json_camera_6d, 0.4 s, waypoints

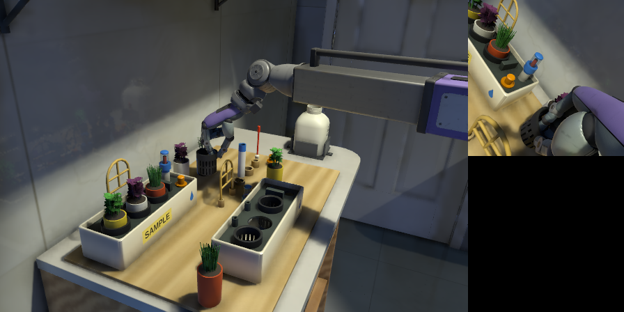R -45 -8 1006, -3 91 41, -100 -6 6, 3, tips 16 40 122, 23 60 122, 6 56 123, -8 29 71, -16 30 61. Camera 519, 3 -91 -41
{"arm": {"position": [-0.045, -0.008, 1.006], "rotation": [-0.081, 0.403, -0.912, -0.996, -0.063, 0.060], "gripper": 0.003, "thumb": [0.016, 0.040, 0.122], "index": [0.023, 0.060, 0.122], "middle": [0.006, 0.056, 0.123], "ring": [-0.008, 0.029, 0.071], "little": [-0.016, 0.030, 0.061]}}

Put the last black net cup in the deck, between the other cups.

{"arm": {"position": [-0.023, -0.055, 0.941], "rotation": [-0.293, 0.381, -0.877, -0.956, -0.147, 0.256], "gripper": 0.000, "thumb": [0.016, 0.051, 0.117], "index": [0.023, 0.056, 0.121], "middle": [0.006, 0.050, 0.120], "ring": [-0.008, 0.028, 0.065], "little": [-0.016, 0.031, 0.057]}}
